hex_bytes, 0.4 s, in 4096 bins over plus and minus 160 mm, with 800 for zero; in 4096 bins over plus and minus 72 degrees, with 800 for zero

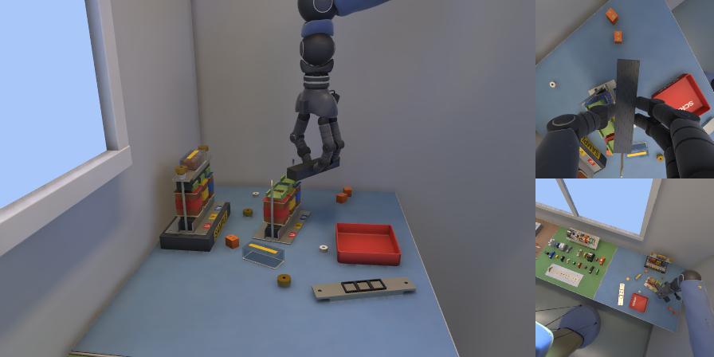R 110 309 992, 0 100 0, 68 0 -74, 25, tips 0 -24 175, 15 24 177, -15 24 177. Base. Camera 1322, 0 34 94, 100 1 0

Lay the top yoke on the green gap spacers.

5E96EC7137F87FE632EE6800800800800800800800800800800800800
